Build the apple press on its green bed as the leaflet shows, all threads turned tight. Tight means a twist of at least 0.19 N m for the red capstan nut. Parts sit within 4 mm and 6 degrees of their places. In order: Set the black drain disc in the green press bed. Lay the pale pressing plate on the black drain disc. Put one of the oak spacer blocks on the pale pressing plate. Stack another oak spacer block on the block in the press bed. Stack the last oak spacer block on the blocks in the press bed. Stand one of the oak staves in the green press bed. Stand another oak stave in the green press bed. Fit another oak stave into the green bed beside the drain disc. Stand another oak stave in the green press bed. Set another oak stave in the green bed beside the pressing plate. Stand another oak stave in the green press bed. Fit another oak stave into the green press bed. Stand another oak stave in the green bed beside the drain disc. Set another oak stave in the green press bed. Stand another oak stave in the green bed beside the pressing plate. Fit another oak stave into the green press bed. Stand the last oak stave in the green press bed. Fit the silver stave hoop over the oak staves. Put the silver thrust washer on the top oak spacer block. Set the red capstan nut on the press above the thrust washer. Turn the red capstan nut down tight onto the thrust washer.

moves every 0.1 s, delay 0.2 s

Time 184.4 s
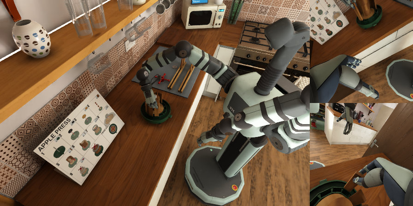C549 R499690414534594497504496400001t513529605i513546606m506538552r491536547e535618451 L566691358539592507591463482081t513510603i518411604m503411605r489410602e614584332

hold
hold
hold
hold
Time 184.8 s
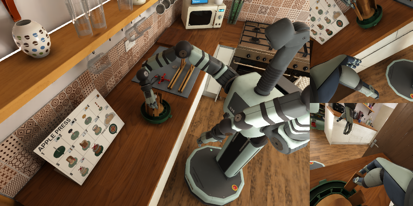C549 R499690413534594498504496400001t513529605i513546606m506538552r491536547e535618451 L566691358539592508591462482081t513510603i518411604m503411605r489410602e614584332

hold
R501500500
R501500503500500501500
R501501505499501501500
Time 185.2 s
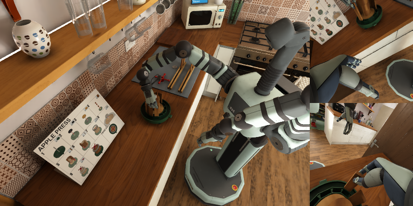C549 R499690413534594497504496400001t513529605i513546606m506538552r491536547e535618451 L566691358539592508591463482081t513510603i518411604m503411605r489410602e614584332

R501501505499501501500
R500502504
R500503503500500501500
R501504502
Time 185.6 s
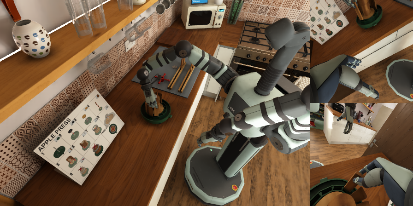C549 R498691416533594496503495400001t513529605i513546606m506538552r491536547e535618452 L566691358539592508591463482081t513510603i518411604m503411605r489410602e614584332

R502504500
R502505499
R502505499
R502505500
